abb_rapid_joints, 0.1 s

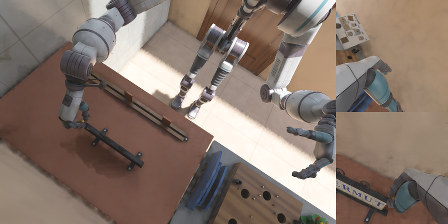R joints 55 43 -28 88 46 -71 26, 823 -364 195, 2 15 -99, 100 -7 1, 8, tips 22 45 152, 31 71 153, 6 75 154. L joints 19 20 33 134 58 -71 77, 581 366 433, 58 -81 -7, -79 -59 16, 119, tips 21 13 152, 30 -130 154, 6 -130 154. Torso joints 539. Base. Camera 911 -35 977, -38 -5 -92, -48 86 15
T_ROB_R: MoveAbsJ [55.3,43.0,-28.1,87.7,45.7,-71.3,26.1], vmax, fine, tool0;
T_ROB_R: g_MoveTo 8.1;
T_ROB_R: Set_thumb [22.4,44.5,152.3];
T_ROB_R: Set_index [30.5,70.7,153.4];
T_ROB_R: Set_middle [6.2,75.4,153.8];
T_ROB_L: MoveAbsJ [19.2,19.7,33.1,133.5,58.5,-70.8,77.3], vmax, fine, tool0;
T_ROB_L: g_MoveTo 119.0;
T_ROB_L: Set_thumb [21.4,13.5,151.9];
T_ROB_L: Set_index [29.9,-129.6,153.6];
T_ROB_L: Set_middle [5.8,-130.1,154.5];
Set_torso [539.2];
Set_base [0.0,0.0,0.0];

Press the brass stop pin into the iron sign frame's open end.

T_ROB_R: MoveAbsJ [55.4,42.9,-28.2,87.3,45.7,-71.2,25.9], vmax, fine, tool0;
T_ROB_R: g_MoveTo 0.0;
T_ROB_R: Set_thumb [25.8,72.6,141.2];
T_ROB_R: Set_index [28.7,53.9,145.9];
T_ROB_R: Set_middle [7.1,60.7,147.0];
T_ROB_L: MoveAbsJ [19.6,19.8,32.9,133.5,58.2,-70.9,77.5], vmax, fine, tool0;
Set_torso [538.4];
Set_base [0.1,0.1,0.0];
